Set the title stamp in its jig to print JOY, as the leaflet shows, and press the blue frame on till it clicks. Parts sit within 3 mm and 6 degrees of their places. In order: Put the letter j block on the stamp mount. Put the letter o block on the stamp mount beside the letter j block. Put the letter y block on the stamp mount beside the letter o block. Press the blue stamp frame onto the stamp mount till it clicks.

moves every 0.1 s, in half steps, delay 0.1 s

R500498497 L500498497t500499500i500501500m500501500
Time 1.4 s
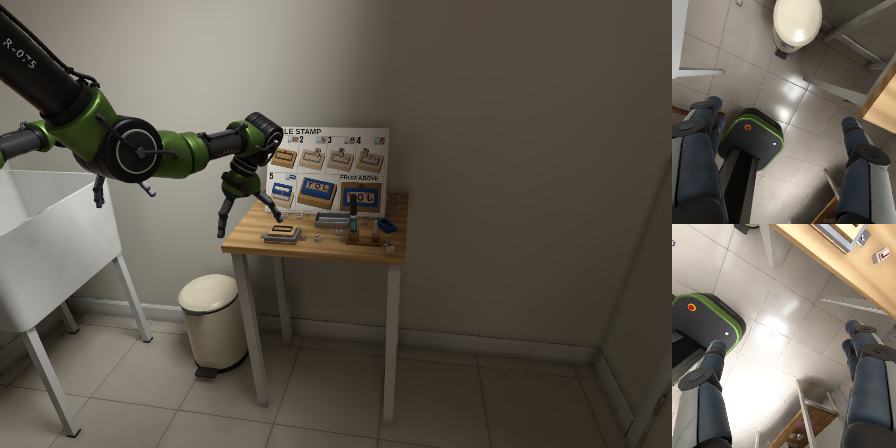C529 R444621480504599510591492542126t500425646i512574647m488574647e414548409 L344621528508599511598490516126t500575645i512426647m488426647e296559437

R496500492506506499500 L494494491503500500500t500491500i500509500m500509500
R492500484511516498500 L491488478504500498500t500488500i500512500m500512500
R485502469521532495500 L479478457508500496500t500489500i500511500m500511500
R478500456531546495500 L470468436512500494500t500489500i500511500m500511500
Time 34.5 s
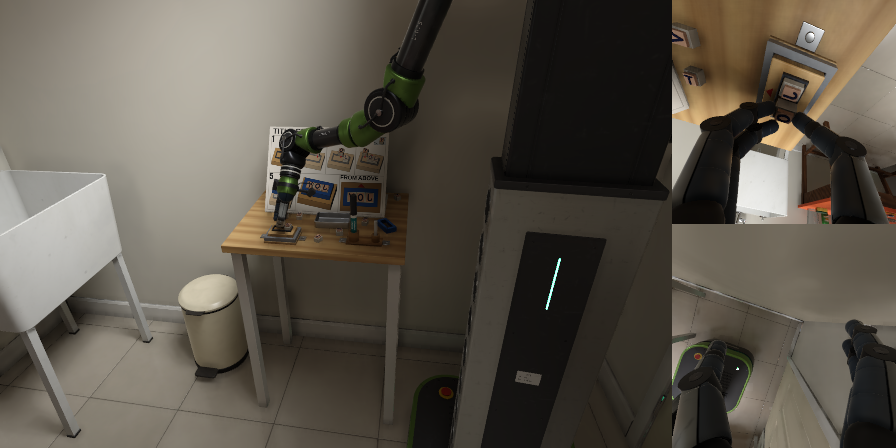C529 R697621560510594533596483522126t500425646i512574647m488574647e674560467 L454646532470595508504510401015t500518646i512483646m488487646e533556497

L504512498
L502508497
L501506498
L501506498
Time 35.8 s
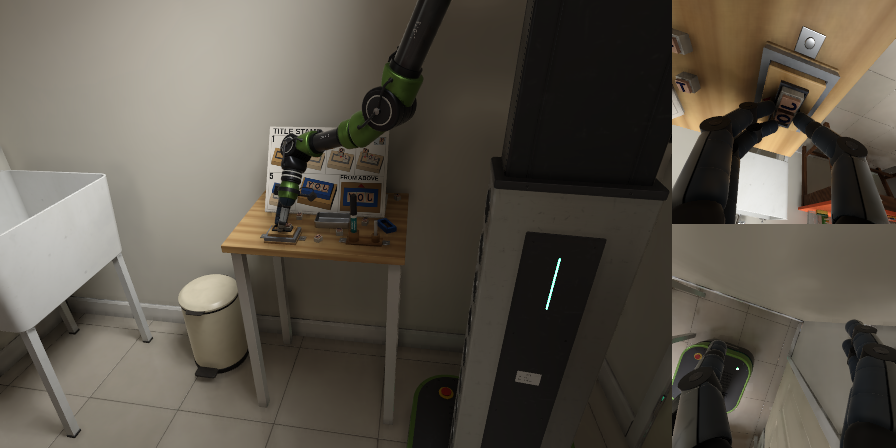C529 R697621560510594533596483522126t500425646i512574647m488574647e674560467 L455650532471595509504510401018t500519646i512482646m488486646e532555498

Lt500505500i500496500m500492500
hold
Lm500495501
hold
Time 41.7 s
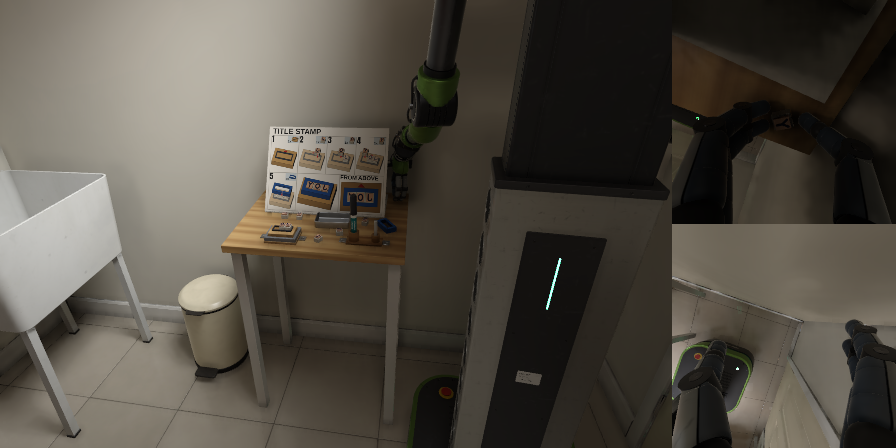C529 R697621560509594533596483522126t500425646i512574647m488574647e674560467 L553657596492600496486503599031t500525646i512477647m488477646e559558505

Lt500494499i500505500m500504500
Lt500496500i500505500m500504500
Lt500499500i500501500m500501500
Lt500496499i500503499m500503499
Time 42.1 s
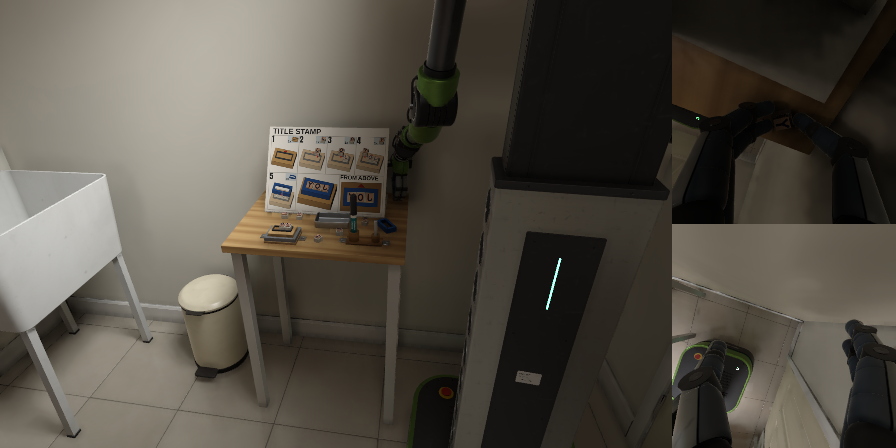C529 R697621560509594533596483522126t500425646i512574647m488574647e674560467 L553657596492600496486503599019t500518645i512482647m488481646e559558505

Lt500492497i500506498m500506498
Lt500490496i500508497m500508497
Lt500492497i500506498m500508498
Lm500509497
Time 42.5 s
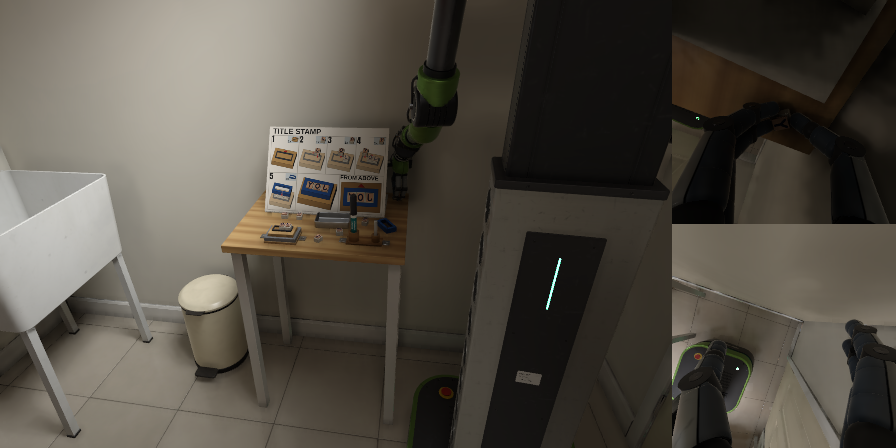C529 R697621560509594533596483522126t500425646i512574647m488574647e674560467 L553657596492600496486503599013t500514644i512488645m488482646e559558505

Lm500510497
hold
Lt500495499
hold
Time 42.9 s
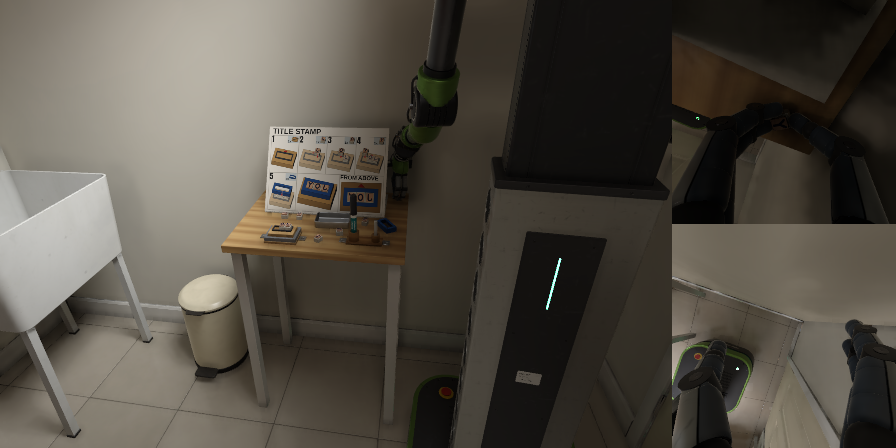C529 R697621560509594533596483522126t500425646i512574647m488574647e674560467 L553657596492600496486503599011t500514644i512490644m488481646e559558505

L500496497t500496499
L501482498i500499501m500508498
L505468496t500497499m500507498
L523466489503504502500t500498499i500498501m500506498
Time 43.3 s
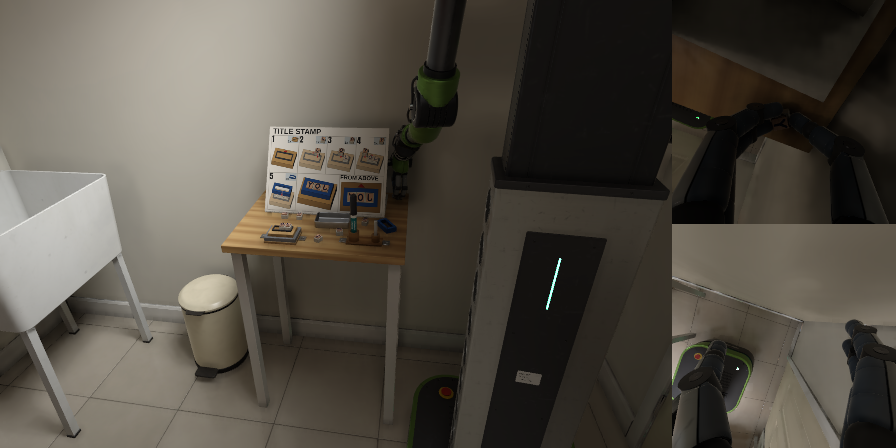C529 R697621560509594533596483522126t500425646i512574647m488574647e674560467 L553656596492600496486503599011t500514644i512490644m488481646e559558505

L544474480508508506500t500499500i500498501m500505499
L567480470523508502500t500499500i500498501
L576482454538504496500t500499500
L555470429545494486500
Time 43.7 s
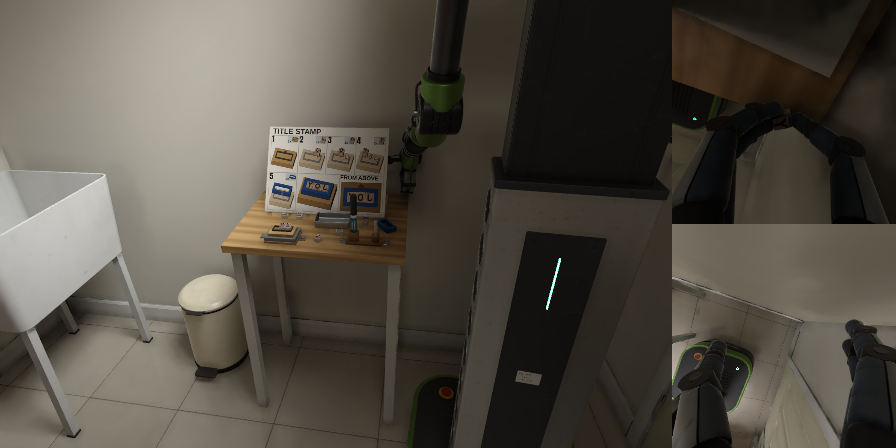C529 R697621561509594533596483522126t500425646i512574647m488574647e674560467 L561651592491599505489494599014t500516645i512488645m488482647e561560496

L521456407543482479500t500499500i500498500m500504499
L476444391533464475500m500503499
L443440389523448475500t500499500
L423444399512434477500t500499500i500499501
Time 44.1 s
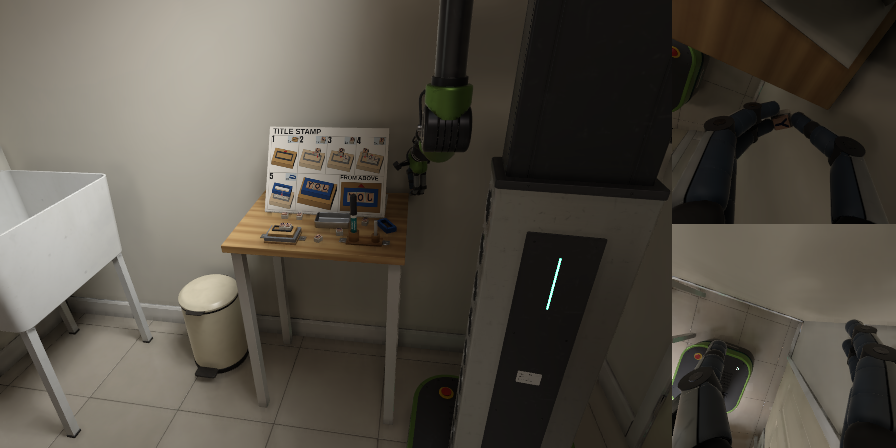C529 R697621560509594533596483522126t500425646i512574647m488574647e674560467 L563643576500596528474473593015t500516645i512486646m488482647e558562469

L417454414505426479500i500499501m500502500
L420468434503422480500
L425478450500418483500
L430488464499418484500t500499500m500502499
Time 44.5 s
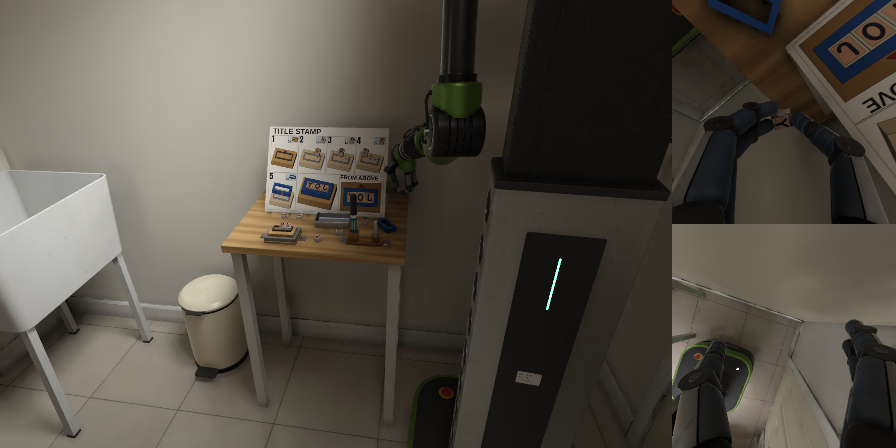C529 R697621560509594533596483522126t500425646i512574647m488574647e674560467 L549635562500595531433477571016t500517646i512485647m488482647e558558451

L433494473499418484500
L438500479501418486500
L440502483502416487500
L441502486502416487500t500499499
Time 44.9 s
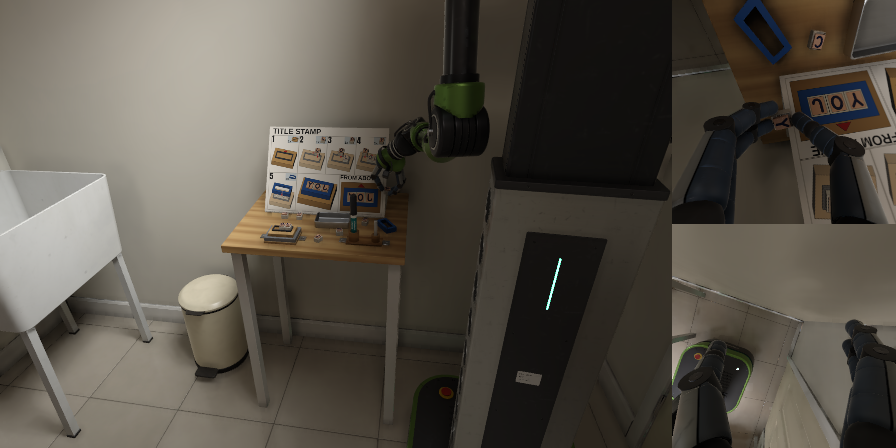C529 R697621560509594533596483522126t500425646i512574647m488574647e674560467 L538635558494595530405485529016t500517646i512485647m488482647e560559452

L441502489505416486500
L442502487505418486500
L445500484506418485500
L445498484509418484500
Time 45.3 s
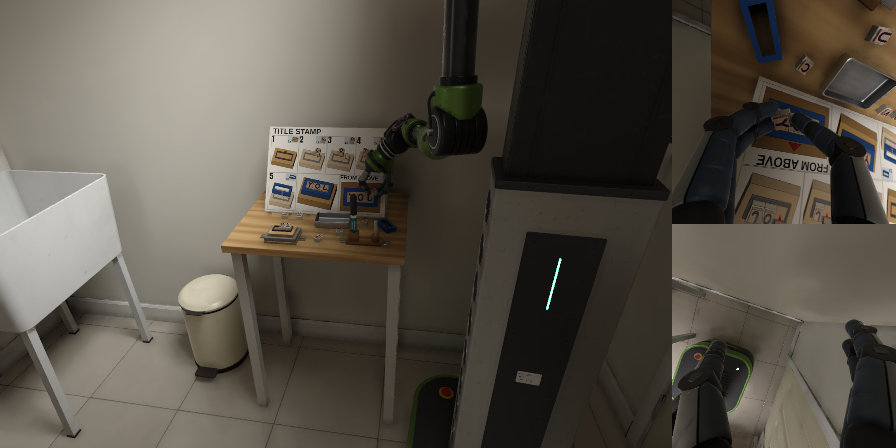C529 R697621560509594533596483522126t500425646i512574647m488574647e674560467 L527635556488595529403494478016t500517645i512485647m488482647e561560460

L446500483509420484500t500498500
L447500481509420484500m500503499
L447498481510420483500
L447498481511420481500
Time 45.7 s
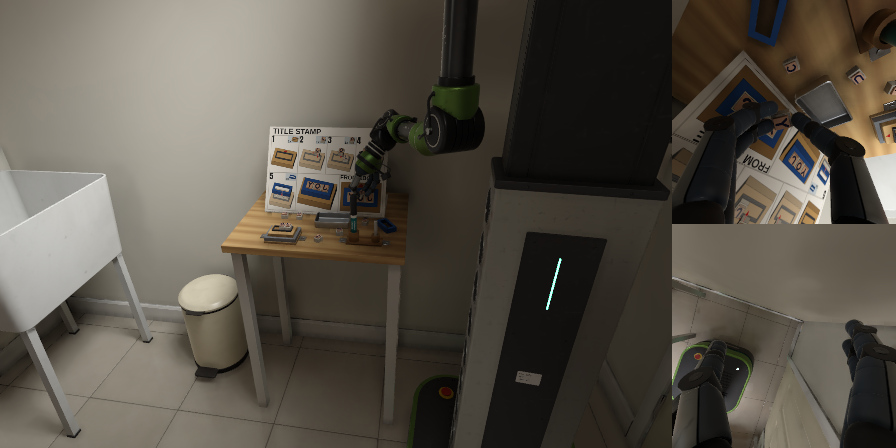C529 R697621560509594533596483522126t500425646i512574647m488574647e674560467 L518635553484595527425506434016t500517646i512485647m488482647e562561467

L447498481511422481500m500502500
L447500481511422481500
L447500481513422482500
L446500483515420483500
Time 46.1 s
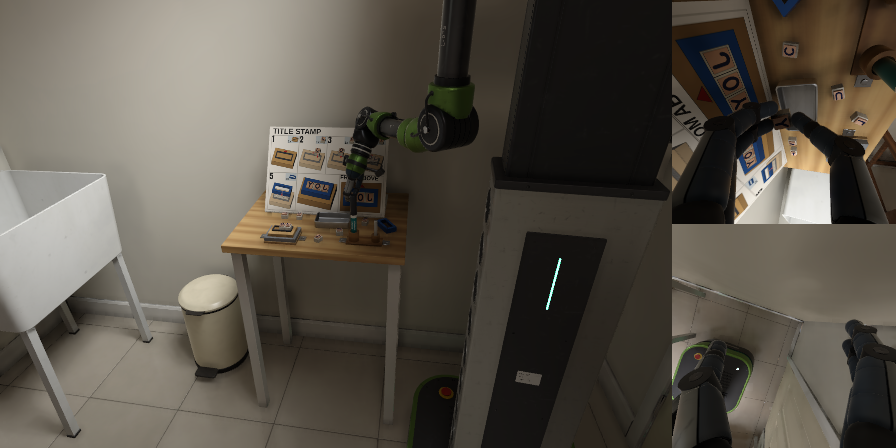C529 R697621560509594533596483522126t500425646i512574647m488574647e674560467 L508635550482595526467519408016t500517646i512485647m488482647e561562474

L446500483515420483500t500499499
L446500483515420483500
L444500481513422485500
L444500481513422485500t500499500
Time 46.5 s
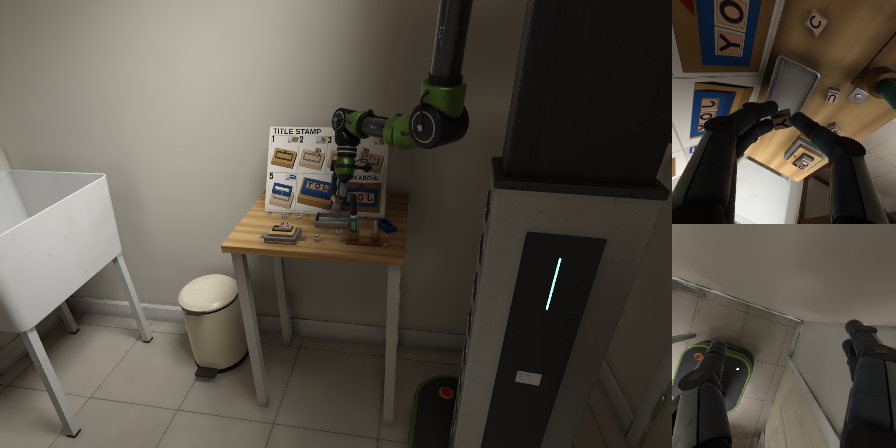C529 R697621560509594533596483522126t500425646i512574647m488574647e674560467 L498635547479594525517529406016t500517645i512485647m488482647e557562481

L443498483515422486500
L443498480515420486500
L443496480517420487500
L444496479518422486500
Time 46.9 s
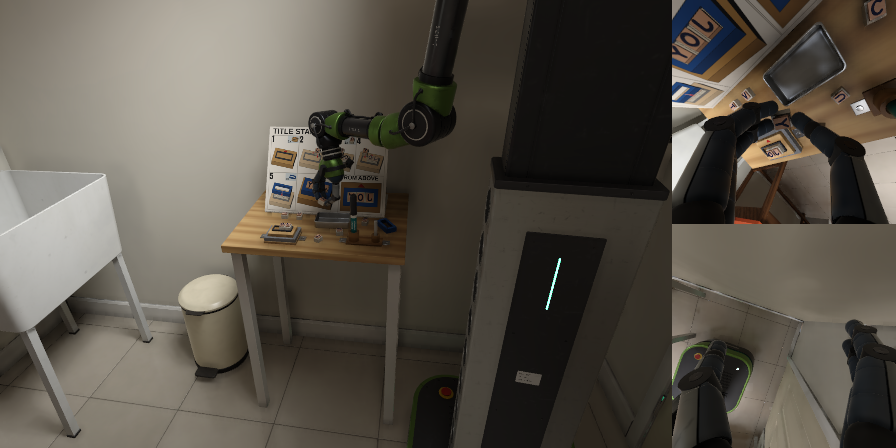C529 R697621560509594533596483522126t500425646i512574647m488574647e674560467 L488636544476594522562533429016t500517646i512485647m488482647e552561485

L445494480519422487500
L445494480519422487500
L446492483521422488500
L446492483521422488500
